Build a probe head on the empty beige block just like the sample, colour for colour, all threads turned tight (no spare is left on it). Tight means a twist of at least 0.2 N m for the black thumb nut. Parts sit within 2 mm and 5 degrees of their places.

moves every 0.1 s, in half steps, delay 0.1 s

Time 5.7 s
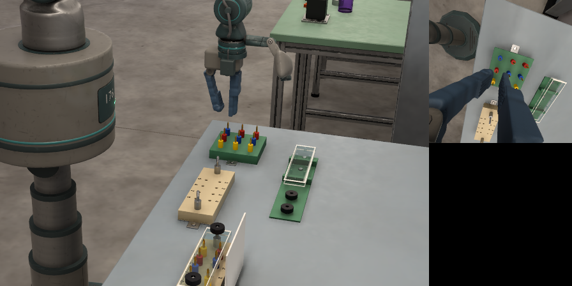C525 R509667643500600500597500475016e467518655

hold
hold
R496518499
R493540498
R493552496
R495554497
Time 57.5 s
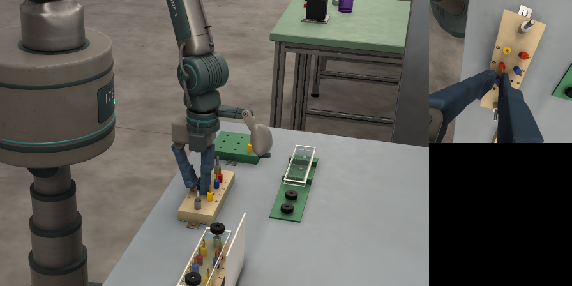C525 R494684578501600500597499475011e460537612

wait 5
R499496502500500500505
hold
hold
hold
R499484502
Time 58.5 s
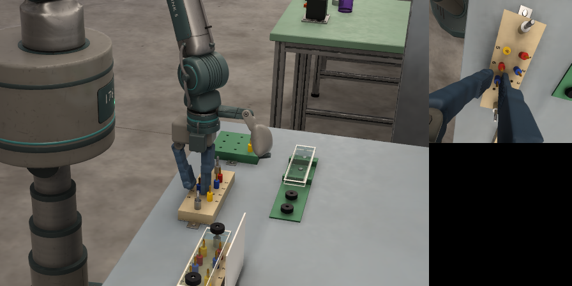C525 R494684578501600500597499475016e460537612

R499460502
R504440514
R513434532
R525448555
R537474577
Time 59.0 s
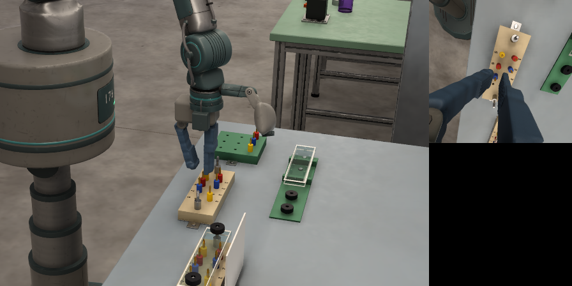C525 R497672582501600500597499475016e458529618

R543492590
R544498596
R544498596
R542498596502500499500
R544496596
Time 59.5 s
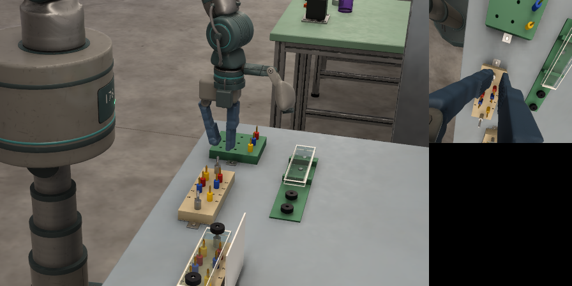C525 R508671606500600499597499475016e464525632

R544496596
R542498596
R542498596
R544498594
R544498594
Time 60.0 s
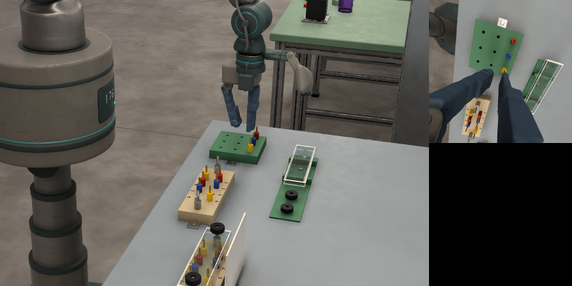C525 R520671631500600500597500475016e472525647

R538506581
R526518557
R513520532
R503508512502500499500
hold
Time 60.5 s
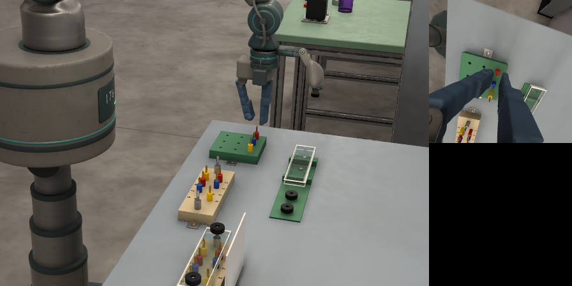C525 R528674647500600500597500475016e478528657

hold
R498498501
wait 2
R500498500
hold
R498500499
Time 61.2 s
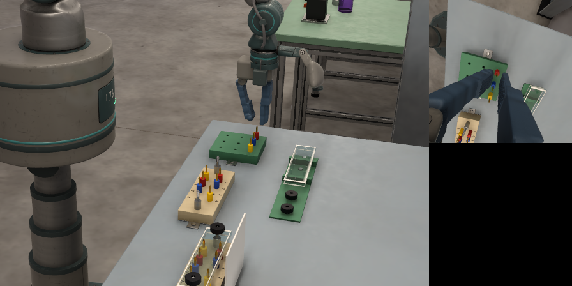C525 R528674647500600500597500475016e478529657

hold
hold
R498516501
R496534501
R494542502
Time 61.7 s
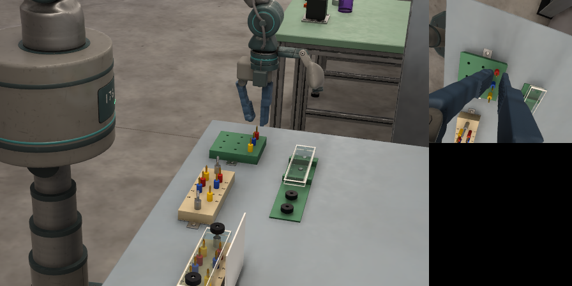C525 R528675646500600500597500475016e479530657

R495536503
R493526504
R494514502
hold
R496500501
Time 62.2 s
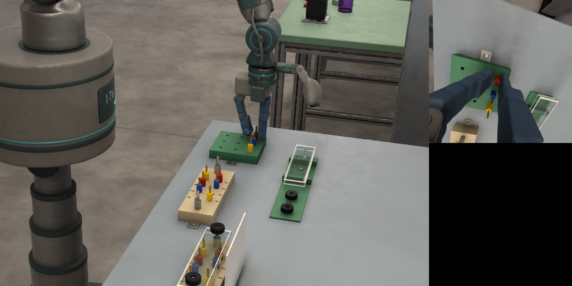C525 R527684647500600500597500475016e483535656

hold
R496498501500500500494
hold
hold
hold
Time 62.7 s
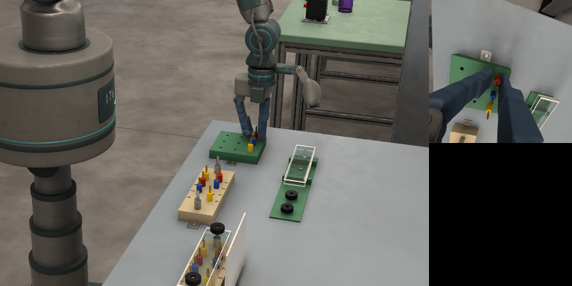C525 R527685647501600500597500475011e483536656

R496498501500500500497
hold
hold
R498470501
R498440499
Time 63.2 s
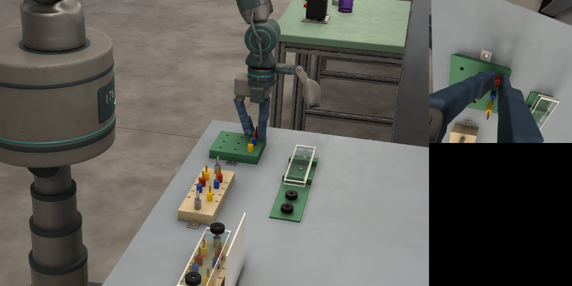C525 R527685647501600500597499475011e483536656

R494414491
R488412478
R475440447
R461476415
R455496400
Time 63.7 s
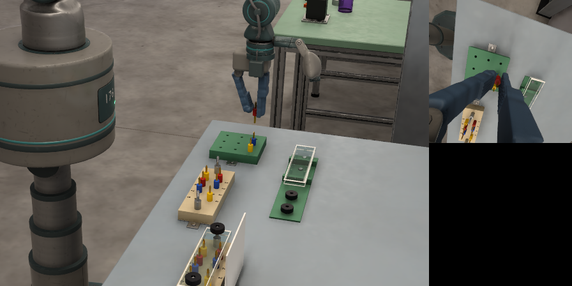C525 R524667641501600500597499475011e472523654

R452498399498500501500
R451498401
R452496403
R452496403
R452498403
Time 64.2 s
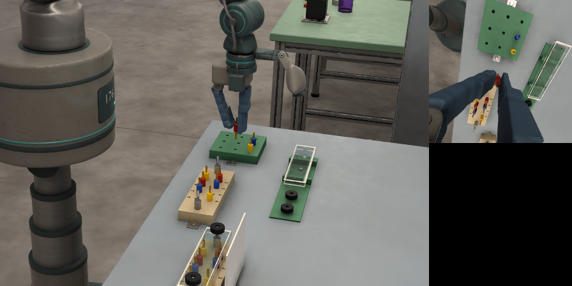C525 R512666614501600500597499475011e465522639

R454498403498500499500
R454498403
R453496403
R454500405
R455510410
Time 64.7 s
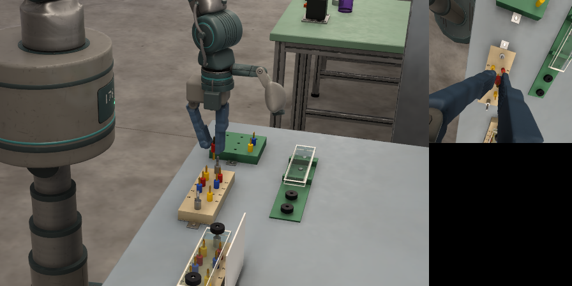C525 R500667588502600500597498475011e457524624

R460524420
R474538451
R489546482
R498530501
R499510504
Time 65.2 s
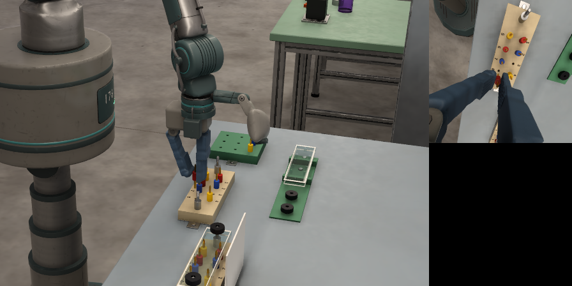C525 R492675571502600500597498475011e455532612

hold
hold
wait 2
R499496502
R499494502
hold
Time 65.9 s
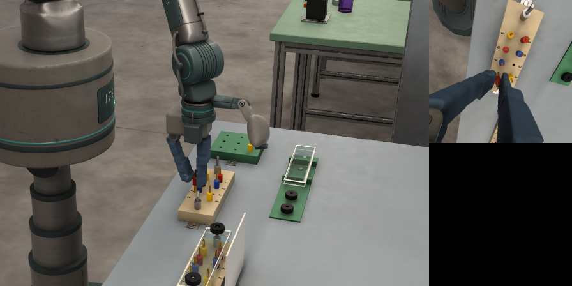C525 R492676571502600500597498475011e455533612

hold
hold
R499500502
R499504502
R499508502
R501508502499500502500
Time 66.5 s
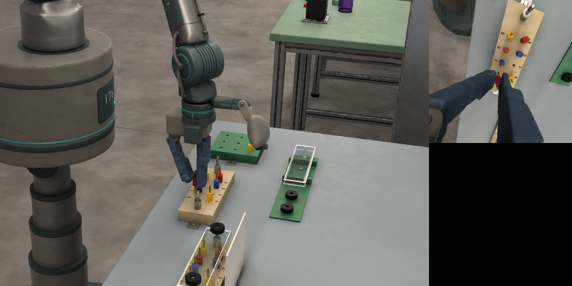C525 R492677571502600500597498475011e455533612

R499508502
R499508502500500500500
R499508502
R499506502
R499506502
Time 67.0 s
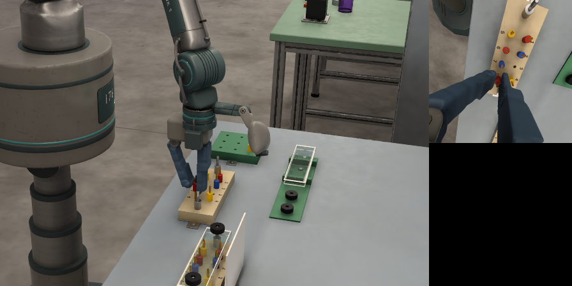C525 R493680571501600500597499475011e457535611

R499508502
R499508502
R499508502
R499508502
R499508502
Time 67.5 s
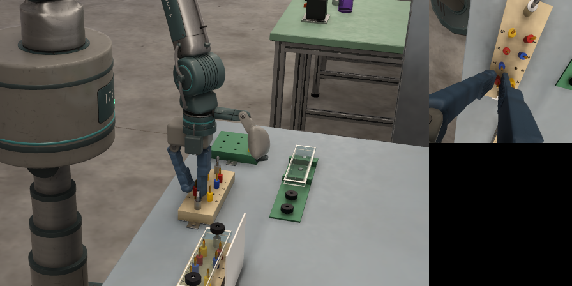C525 R493683571501600499597499475011e458537610

R499504502
hold
hold
R499498502500500500505
hold
hold
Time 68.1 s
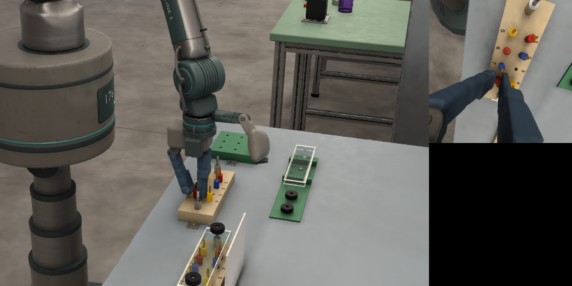C525 R493684571501600500597499475011e458538609

hold
R498482501
R498458501
R511438510
R531436523
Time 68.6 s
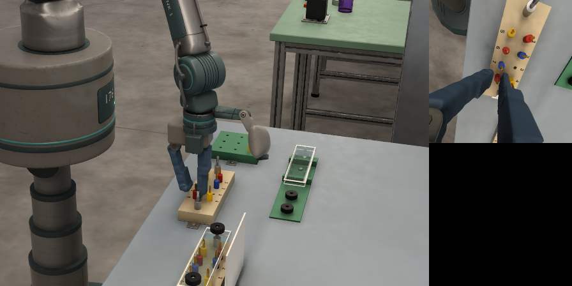C525 R493680571501600500597499475016e457536611

R553452537
R574476551
R586492558
R589498561
R589498561
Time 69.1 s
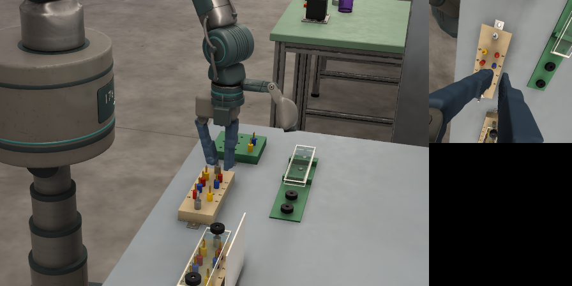C525 R508670581500600499597499475016e463532621

R588498559
R588496559502500499540
R588498559502500499540
R589498561500500500540
R587498562499500498537
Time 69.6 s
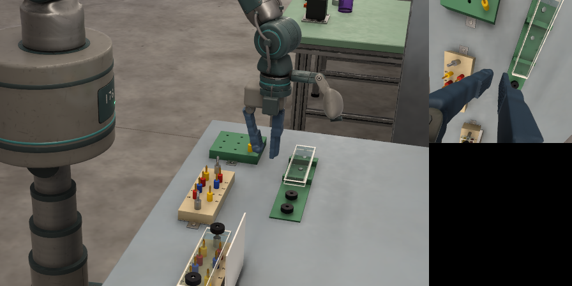C525 R533671597500600500597500475021e475538630

R586504558
R578516554
R559532542
R528544521
R506540507
